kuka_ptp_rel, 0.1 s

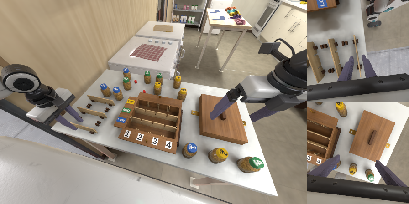R joints 121 51 -109 122 104 -82 55, 397 -199 188, 11 2 -99, 21 -98 0, 128. L joints 109 104 -115 132 82 -88 -61, 271 419 62, 0 0 -100, -100 0 0, 30. Torso joints 377. Base. Head 15 51. Camera 143 19 501, 61 16 -78, 26 -97 0

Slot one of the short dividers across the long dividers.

R: PTP_REL {A1 0.01, A2 0.06, A3 0.00, A4 0.05, A5 -0.01, A6 0.00, A7 -0.01}
L: PTP_REL {A1 -1.15, A2 -0.27, A3 -1.13, A4 -0.25, A5 -1.38, A6 2.07, A7 0.23}
